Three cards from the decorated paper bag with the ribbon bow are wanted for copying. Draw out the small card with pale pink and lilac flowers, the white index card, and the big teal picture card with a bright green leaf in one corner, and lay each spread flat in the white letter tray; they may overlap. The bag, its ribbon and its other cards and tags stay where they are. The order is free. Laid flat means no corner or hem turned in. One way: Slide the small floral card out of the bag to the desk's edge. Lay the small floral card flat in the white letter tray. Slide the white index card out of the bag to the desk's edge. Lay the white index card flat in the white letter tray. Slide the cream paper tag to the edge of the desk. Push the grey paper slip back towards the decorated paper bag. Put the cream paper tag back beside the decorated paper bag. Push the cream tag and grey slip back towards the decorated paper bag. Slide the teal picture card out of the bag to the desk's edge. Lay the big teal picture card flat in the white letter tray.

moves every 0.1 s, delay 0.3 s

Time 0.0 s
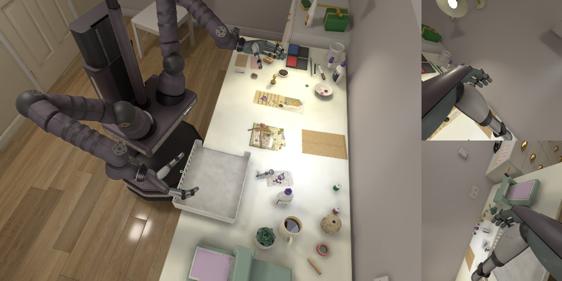C556 R477720362590507543537540416114t515476637i521609641m504609641r487610636l472611618e345677406 L566697486554516418416504446114t515524637i521391641m504391641r487390636l472389618e447656565

hold
R500498500 L500498500
R500495500e500495500 L500495500e500495500
R500489500e500489500 L500489501e500489500
R500483501e500483500 L500483501e500482500
R500477501e500477500 L500477501e500477500
R500471501e500473502 L500471500e499474500
R500467501e501470503 L500467500e497473500
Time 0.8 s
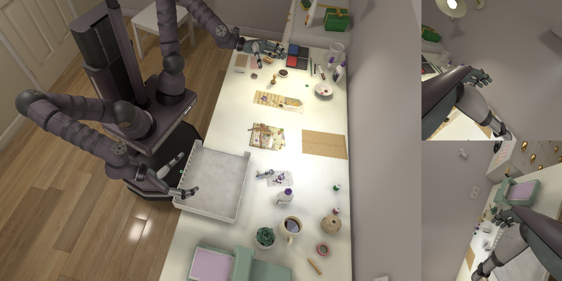C556 R477718362590507543537540416114t515476637i521609641m504609641r487610636l472611618e345676406 L566696486554516417416504446114t515524637i521391641m504391641r487390636l472389618e447655565

R500467500e501470504 L500467501e497473500
R500470501e500472501 L500471501e499473500
R500471500e500472501 L500471501e499473500
R500473501e500473500 L500473500e500473500
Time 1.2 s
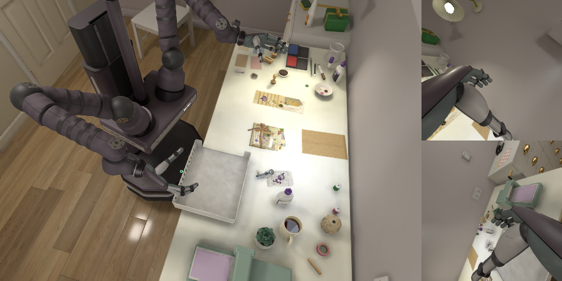C556 R477710362590507543537540416114t515476637i521609641m504609641r487610636l472611618e345667407 L566687486554516417416504446114t515524637i521391641m504391641r487390636l472389618e446647565

R500472500e500473500 L500472500e500473500
R500473501e499474499 L500474501e500473500
R500472500e499473500 L500473501e500473500
R500473501e500474499 L500474501e500473500
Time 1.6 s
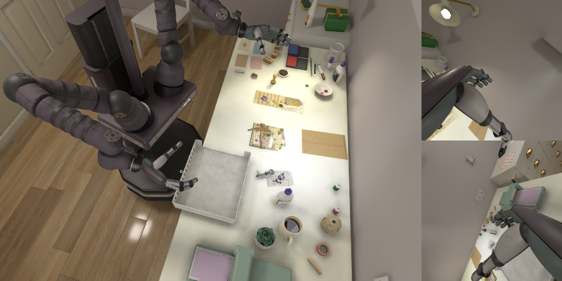C556 R477700362590507543537540416114t515476637i521609641m504609641r487610636l472611618e345658407 L566678486554516418416504446114t515524637i521391641m504391641r487390636l472389618e446638565

R500473500e500473500 L500473501e500473500
R500474501e500473499 L500473500e500473500
R500473500e500473500 L500473500e500473500
R500474501e500474499 L500474500e501473500
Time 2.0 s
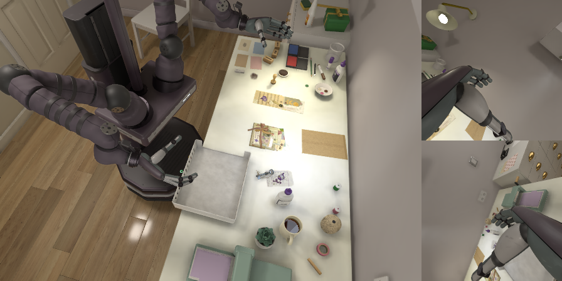C556 R477691362590507543537540416114t515476637i521609641m504609641r487610636l472611618e345649407 L566669486554516418416504446114t515524637i521391641m504391641r487390636l472389618e446629565

R500472501e500473500 L500472501e500473500
R500472501e499473500 L500473501e500473500
R500471500e500473500 L500472501e499473500
R500474500e500474499 L500474500e501473500
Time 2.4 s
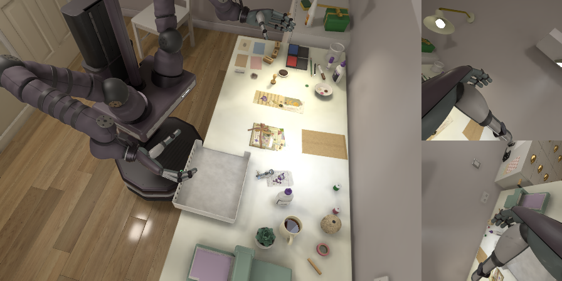C556 R477682362590507543537540416114t515476637i521609641m504609641r487610636l472611618e345640407 L566660486554516418416504446114t515524637i521391641m504391641r487390636l472389618e446620565

R500474500e500474499 L500474500e501473500
R500474501e500474499 L500474500e501473501
R500474501e499474499 L500474501e501473501
R500476501e499475497 L500477501e502473501
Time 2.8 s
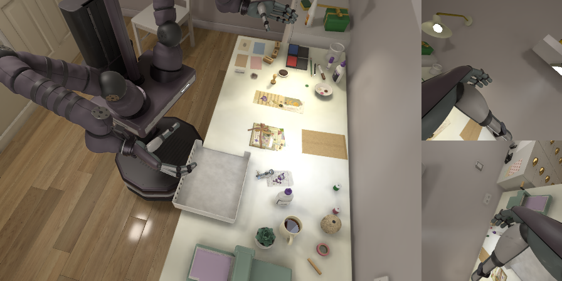C556 R477673362590507543537540416114t515476637i521609641m504609641r487610636l472611618e345631407 L566651486554516418416504446114t515524637i521391641m504391641r487390636l472389618e446612565

R500481501e499480497 L500482501e503476500
R500488501e499486497 L500488500e502484500
hold
hold
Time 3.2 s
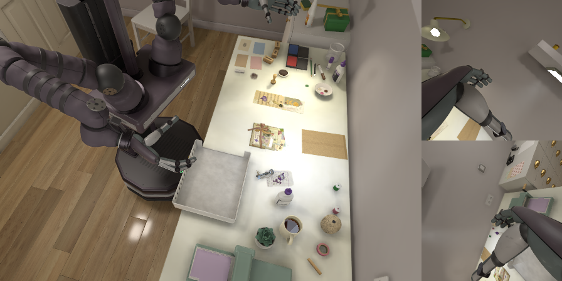C556 R477665362590507543537540416114t515476637i521609641m504609641r487610636l472611618e345623407 L566643486554516418416504446114t515524637i521391641m504391641r487390636l472389618e446603565

hold
hold
Ri499500500m500494500r500499500
Ri497500500m500469495r500482500l499493503
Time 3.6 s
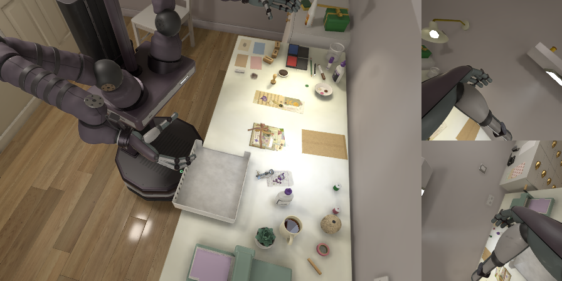C556 R477662362590507543537540416114t515476637i521609641m504609641r487610636l472611618e345620406 L566640486554516418416504446114t515524637i521391641m504391641r487390636l472389618e447599565

Ri495500500m501441474r501445486l499461507
Ri495500500m502438448r503427451l503426484
Rm502462454r503450442l507432448
Rm501488474r502481459l503466444
Rm501497491l503496466
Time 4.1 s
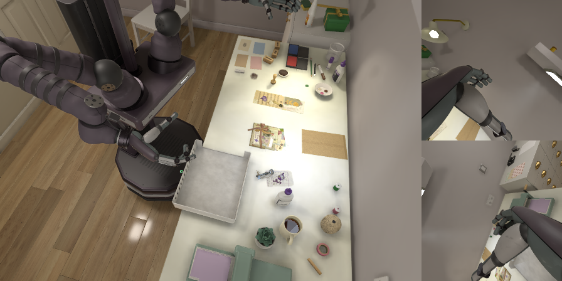C556 R477662362590507543537540416094t515475637i517609641m505559623r488567628l472582625e345619406 L566640486554516417416504446114t515524637i521391641m504391641r487390636l472389618e447599565

R500499500m500499493r501499492l502501490
Rr501500494l501501495
Rl500502497
R501501501499500501500
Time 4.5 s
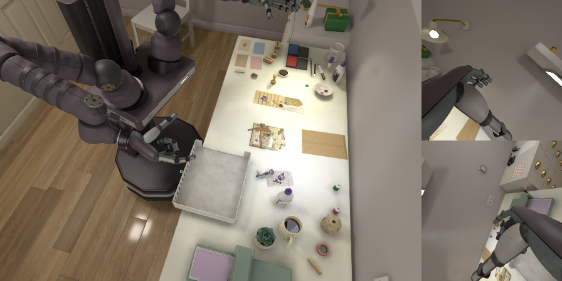C556 R477662362590507543537540416082t515475637i515609641m506535584r491532576l477530567e345619406 L566640486554516417416504446114t515524637i521391641m504391641r487390636l472389618e447599565

R503502501497499502500
R505504502495499503500
R507506502492499505500
R509508502490498506500
